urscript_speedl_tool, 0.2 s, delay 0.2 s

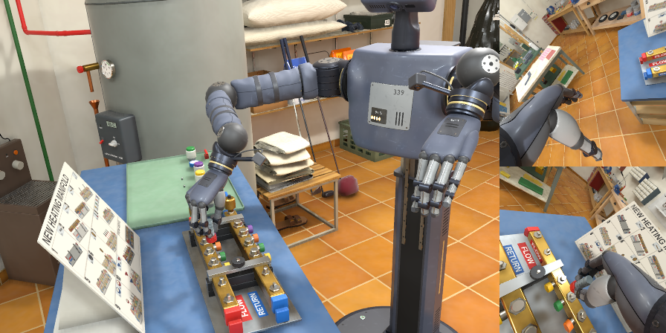R -133 549 976, -3 100 -3, -68 -4 -73, 8, tips 14 36 124, 24 59 125, 6 59 125, -10 42 56, -22 42 51. L 291 375 738, 0 100 0, 70 0 71, 96, tips 15 12 123, 21 -106 124, 4 -106 125, -13 -107 122, -28 -104 102. Base. Camera 682, -3 38 93, 100 8 0

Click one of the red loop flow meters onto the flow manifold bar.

speedl(in_tool([0.013, 0.013, 0.043, 0.00, 0.00, 0.00]), a=5) # right
rq_move(255) # right
set_thumb([0.000, 0.000, 0.000]) # right
set_index([0.000, 0.000, 0.000]) # right
set_middle([0.000, 0.000, 0.000]) # right
set_ring([0.000, 0.000, 0.000]) # right
set_little([0.000, 0.000, 0.000]) # right
speedl(in_tool([0.000, 0.000, 0.000, 0.00, 0.00, 0.00]), a=5) # left
rq_move(0) # left
set_thumb([0.000, 0.000, 0.000]) # left
set_index([0.000, 0.000, 0.000]) # left
set_middle([0.000, 0.000, 0.000]) # left
set_ring([0.000, 0.000, 0.000]) # left
set_little([0.000, 0.000, 0.000]) # left
set_base([0.000, 0.000, 0.00])
